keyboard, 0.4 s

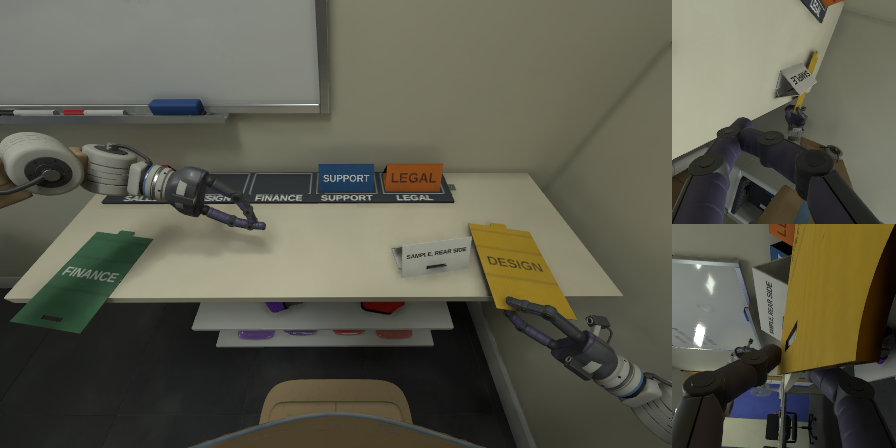R 334 462 182, -73 -2 69, 0 100 3, 0, tips 0 -9 146, 0 6 147. L -151 348 326, 91 41 2, 38 -86 35, 0, tips 0 -26 137, 0 -33 157. Base. Head 0 50. Camera 1242, 0 77 64, 100 0 0

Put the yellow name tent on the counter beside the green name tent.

R> a8 r69 w10 i3 q2 l1 thumb 0 11 -6 index 0 -14 -8 L> thumb 0 0 1 index 0 -2 0
